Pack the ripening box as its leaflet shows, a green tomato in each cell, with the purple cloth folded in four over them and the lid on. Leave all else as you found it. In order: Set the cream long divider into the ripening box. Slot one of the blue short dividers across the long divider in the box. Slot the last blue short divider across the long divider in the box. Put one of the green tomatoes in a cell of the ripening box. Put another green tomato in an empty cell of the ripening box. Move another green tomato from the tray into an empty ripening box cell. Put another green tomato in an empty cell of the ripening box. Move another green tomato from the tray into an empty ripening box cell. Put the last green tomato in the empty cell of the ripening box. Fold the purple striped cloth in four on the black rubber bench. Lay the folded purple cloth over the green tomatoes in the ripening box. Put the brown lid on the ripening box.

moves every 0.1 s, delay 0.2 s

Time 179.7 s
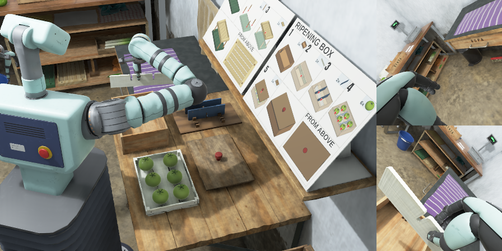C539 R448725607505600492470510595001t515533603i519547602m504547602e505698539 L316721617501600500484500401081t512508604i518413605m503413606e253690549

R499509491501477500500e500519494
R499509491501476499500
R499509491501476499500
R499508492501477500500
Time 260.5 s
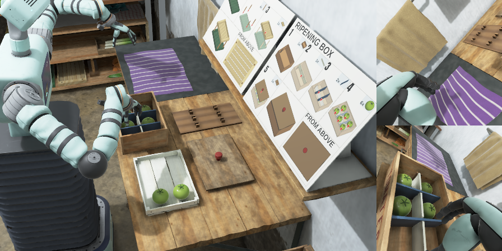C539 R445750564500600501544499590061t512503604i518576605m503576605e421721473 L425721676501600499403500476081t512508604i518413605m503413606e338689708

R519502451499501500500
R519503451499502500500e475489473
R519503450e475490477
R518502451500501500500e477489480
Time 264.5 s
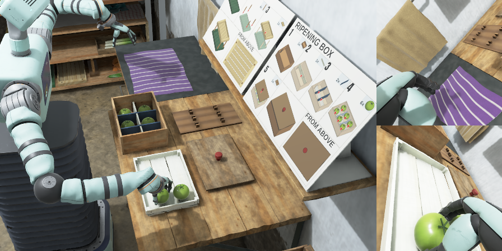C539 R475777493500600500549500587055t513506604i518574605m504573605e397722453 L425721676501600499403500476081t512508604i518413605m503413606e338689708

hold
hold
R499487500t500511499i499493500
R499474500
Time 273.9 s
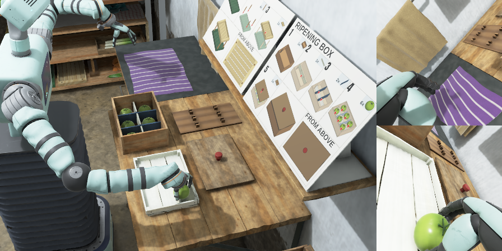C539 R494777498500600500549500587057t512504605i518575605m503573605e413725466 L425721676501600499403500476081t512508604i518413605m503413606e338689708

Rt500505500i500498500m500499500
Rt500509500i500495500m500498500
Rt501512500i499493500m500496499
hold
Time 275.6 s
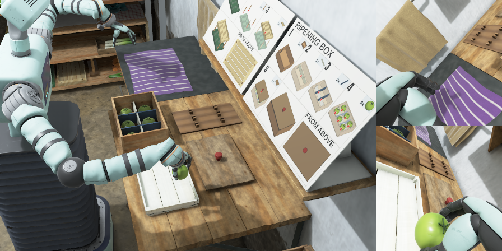C539 R492751504500600499549501587051t513508604i518572606m503570606e413713460 L425721676501600499403500476081t512508604i518413605m503413606e338689708

R480496547
R479500547
R480501547501498500500
R480500547
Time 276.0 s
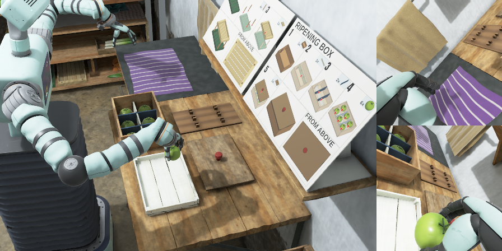C539 R482749527501600499547500588051t513508604i518572606m503570606e415713462 L425721676501600499403500476081t512508604i518413605m503413606e338689708

R480499547501498500500
R480500547t499510499m501497499
R480500548500498501500
R480499547
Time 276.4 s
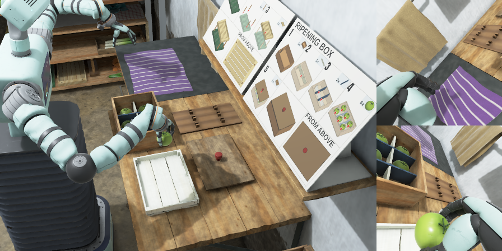C539 R475750545501600500545500589051t513508604i518572606m503570606e420716468 L425721676501600499403500476081t512508604i518413605m503413606e338689708

R480500546501499500500
R480500544501498499500
R482499540t502510500
R486499531
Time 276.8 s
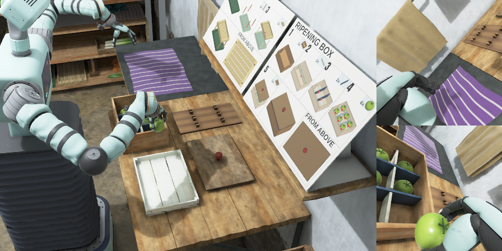C539 R467750566500600500542500591051t512508604i518572606m504571605e427718479 L425721676501600499403500476081t512508604i518413605m503413606e338689708

R490499521
R494499512501499500500
hold
hold
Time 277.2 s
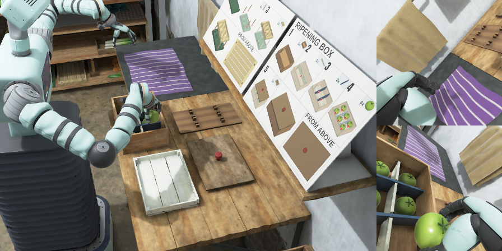C539 R463751577501600500542500591051t513508605i518572606m504571605e430719487 L425721676501600499403500476081t512508604i518413605m503413606e338689708

hold
R499498499
R499500499
R499509499500500501500
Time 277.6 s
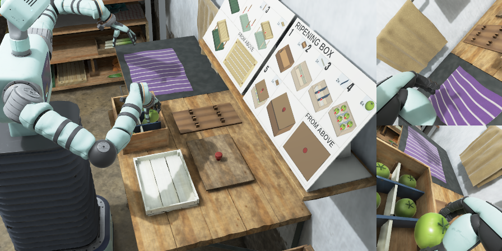C539 R463751577501600500541500591051t513508605i518572606m504571605e430720487 L425721676501600499403500476081t512508604i518413605m503413606e338689708

R500520499
R500531499e491522504
R499537499
R499537498
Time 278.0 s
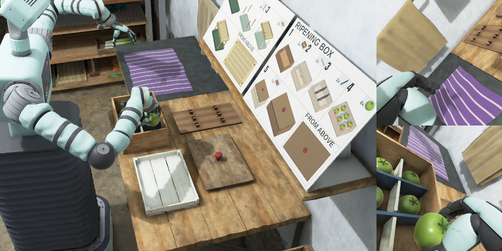C539 R463762577499600500541500591051t513508605i518572606m504571605e428725488 L425721676501600499403500476081t512508604i518413605m503413606e338689708

R499533499
R499524499
R499516499
R499507499
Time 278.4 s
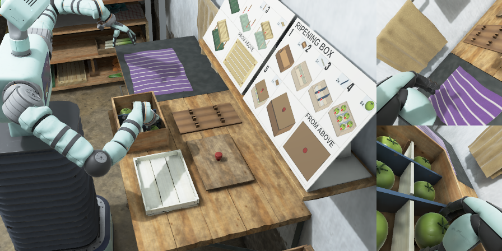C539 R463774577500600500541500591051t513508605i518572606m504570605e423733489 L425721676501600499403500476081t512508604i518413605m503413606e338689708

hold
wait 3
Rt500505500i500497500m500498500
R500497499t500499500i500499500m500499500
Ri500501500m500501500
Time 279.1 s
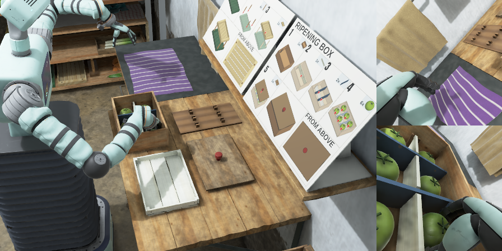C539 R463777577500600500541500591051t513508605i518572606m504570605e423734489 L425721676501600499403500476081t512508604i518413605m503413606e338689708

Rt500499500i500502500m500502500
Rt500499500i500503500m500503500
Rt500498500i500503500m500504500
R499496499m500504500 L499499499t500495501i500502500m500502500
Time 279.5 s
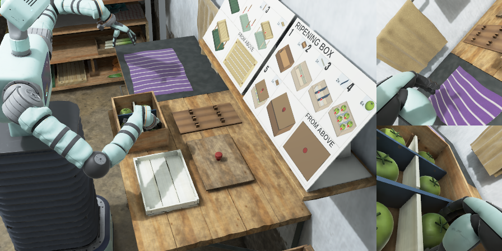C539 R463776577500600500541500591055t513505605i518574606m504572605e423734489 L425721676501600499403500476081t512508604i518413605m503413606e338689708

R499487500t500497500i499500500 L501502498t500493501i500504500m500504500
R499475500t501497500i500499500m499503499 L504505497500499500500i500504500
R499462499t501497500 L508509496500498500500t500495500i500505500m500504500
R501452499500501500500t501499500 L510513494500498500500i500504500m500504500
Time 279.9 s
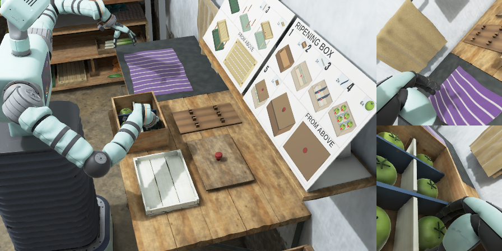C539 R463771577500600500541500591059t512504605i518576606m504574605e424732488 L426723675500600499403500476072t513502605i517418605m503416605e339688708

R504450498500507500500 L512517494500497500500m500505500e517487499
R508454497500514501500 L514519495500496500500t500497500i500502500m500501500e522510502
R512467496500521501500m500499501 L515519494500497500500t500492501i500505501m500502500
R516479494500527500500 L514520493501497500500t500501500i501500500
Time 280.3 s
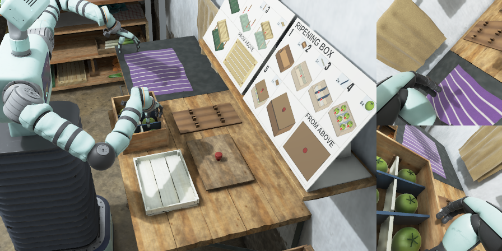C539 R465751576500600500551500586061t513503605i518575606m503576605e430720487 L432731673500600499404500471065t513499605i517422605m503421605e346684708

R518486494500529499500 L512518494501497499500i500499500
R517490494500529499500 L511515494500498499500
R514492494500526500500i500501500 L509512495500498500500
R512494495500521500500 L506509496
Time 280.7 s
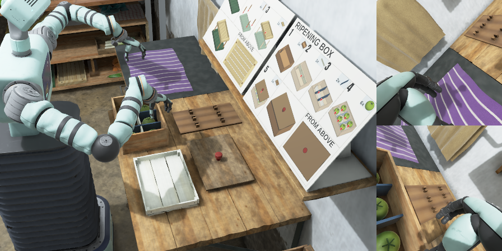C539 R473745574500600500582500557060t513503605i518575606m503575605e433714490 L438739671500600500406500467064t513499605i518422606m503422605e355698708

R509495496500515499500 L504506497500499500500
R505496498500509499500 L503503498
R501498498500505500500
L499499499
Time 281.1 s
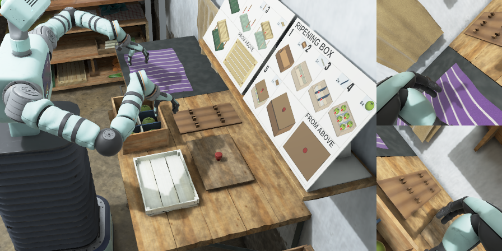C539 R477743573500600500594500535060t513503605i518576606m503575605e435712493 L441743670500600500406500466065t513499605i517422606m503422605e358702707

hold
hold
hold
L499498499
hold
R499499499
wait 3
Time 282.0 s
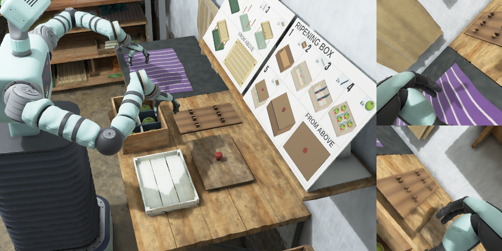C539 R477743572500600500594500534060t513503605i518576606m503575605e435712493 L441743670500600500406500466065t513499605i517422606m503422605e358702707

B500505499
B500513498
B499522497
B499530496
B499538495
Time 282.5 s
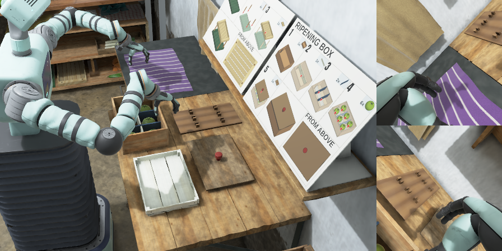C539 R477743576500600500594500534060t513503605i518576606m503575605e434712498 L441743673500600500406500466065t513499605i517422606m503422605e358702712

B499546494
B498553493
B498558492
B498562491
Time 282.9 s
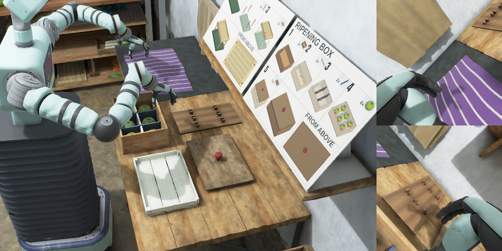C539 R473743593500600500595500532060t513503605i518576606m503575605e429712515 L439743692500600500405500468065t513499605i517422606m503422605e357702731

B498565491
B498567491
B499568491
B499569491
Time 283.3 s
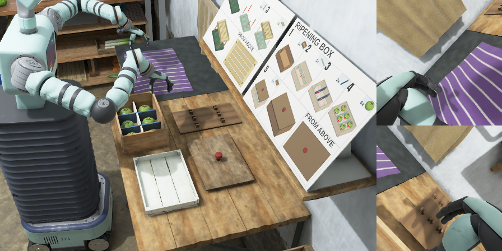C539 R469743618500600500596500530060t513503605i518576606m503575605e422712541 L437743718500600500404500471065t513499605i517422606m503422605e357702759

B498567491
B498564491
B498560492
B498555493
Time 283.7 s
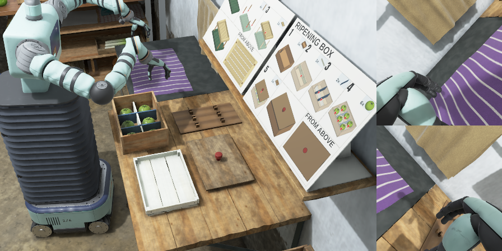C539 R465743644500600500596500527060t513503605i518576606m503575605e417712568 L437743745500600500404500473065t513499605i517422606m503422605e357702787

B499549494
B499543494
B499535495
B499527496
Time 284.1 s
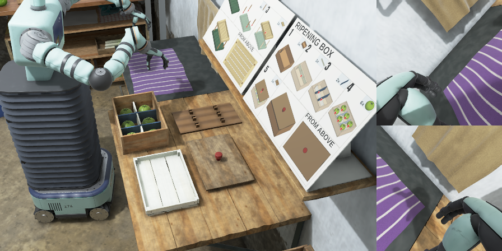C539 R463743664500600500597500525060t513503605i518576606m503575605e413712588 L436743765500600500403500475065t513499605i517422606m503422605e358703809

B500518498
B500509499
hold
hold
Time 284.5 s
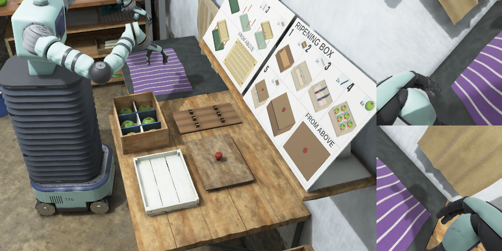C539 R462743671500600500597500524060t513503605i518576606m503575605e411712596 L436743772500600500403500476065t513499605i517422606m503422605e359703817

hold
hold
hold
hold
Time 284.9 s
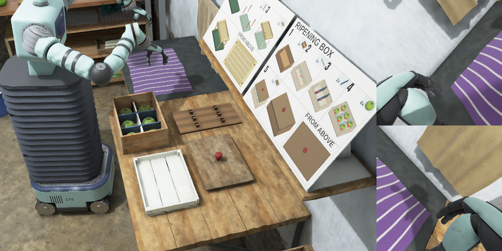C539 R462743670500600500597500524060t513503605i518576606m503575605e412712596 L436743771500600500403500476065t513499605i517422606m503422605e358702817

hold
hold
R499502496t500498500i500502500m500503500 L499502496
R498506494 L500505494
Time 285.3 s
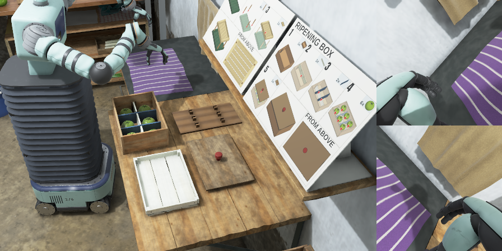C539 R462743671500600500597500524060t513503605i518576606m503575605e412712596 L436743772500600500403500476065t513499605i517422606m503422605e358702817

R498507494 L500506494
R499505495 L500505495
R499502497
hold
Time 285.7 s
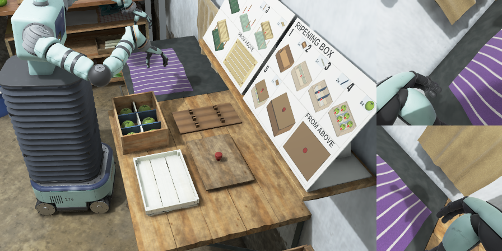C539 R462746669500600500597500524064t513501605i518578606m503578605e410714595 L437746770500600500403500476065t513499605i517422606m503422605e360705816

hold
R502508500 L502508501
R506520500 L505520502
R510532502 L509532502
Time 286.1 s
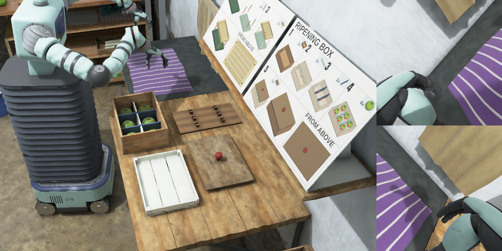C539 R463750669500600500597500524065t513501605i518578606m503578605e410715595 L438749770500600500403500476065t513499605i517422606m503422605e360707816

R513540503 L512541503
R514544503 L513545504
R513544503 L512544504501500499500
R509540502 L509540502
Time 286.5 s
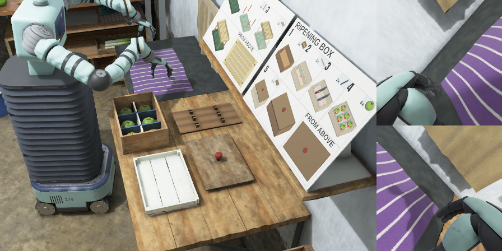C539 R468765670499600500597501524065t513501605i518578606m503578605e408724599 L443765772499600500403499476065t513499605i517422606m503422605e361719813

R505535500 L505534501
R502525499 L501524500
R499515500 L499515500
R498506499 L499507499
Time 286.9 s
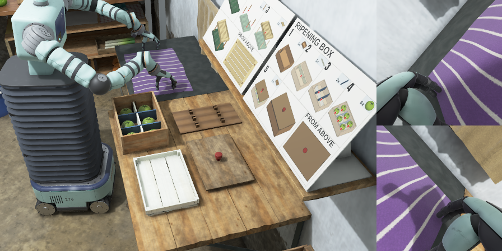C539 R471781671500600500597500524065t513501605i518578606m503578605e406730603 L446781772500600500403500476065t513499605i517422606m503422605e361728809

hold
hold
R500500500
Rm500498500 Lm501500500
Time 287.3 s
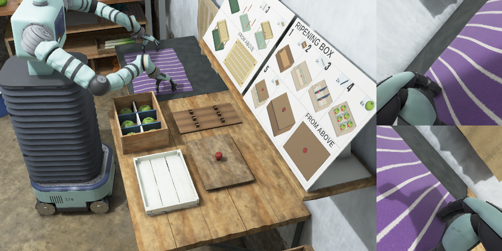C539 R471783671500600500597500524065t513500605i518578606m503579605e406731604 L446782772501600501403501476065t512499605i517422606m503422605e361729808

hold
R499501499t499500500 L499501500
L499502500i501500500
Lm501501501
L499502499
R500502500m500497501 Li500500499
hold
R499502499
Rm501498500
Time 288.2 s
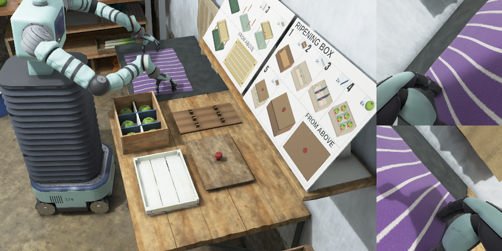C539 R471783671501600500597499524066t513500605i518578606m503578605e406731604 L446782773501600501403501476065t513500605i518422605m504422605e361729808

Li500500501
Rt500502500i500498500m500496500 Lt500497500i500505501m500503501
Rt500504500i500496500m500494500 Lt500495500i500507500m500505500
R499501499 Li500505500
Rt500505500i500496500m500499500 Lt500494500i500505500
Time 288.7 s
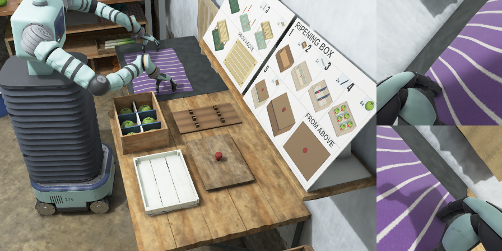C539 R471783671501600500597499524065t513500604i518577606m503578605e406731604 L446783773501600501403501476063t513500604i518426605m503422605e361729808

Rt500505500i500496500 Li500506500m500501500
R499502499t500506500i500495500 Lt500493500i500505500
Rt500506500 Li500505500
Ri500495500 Lt500493500i500505500
Rt500506500
Rt500507500i500495500 Lt500493500
Lt501491501m500503501
Ri500495500 Lt502475498i499515498m500509500
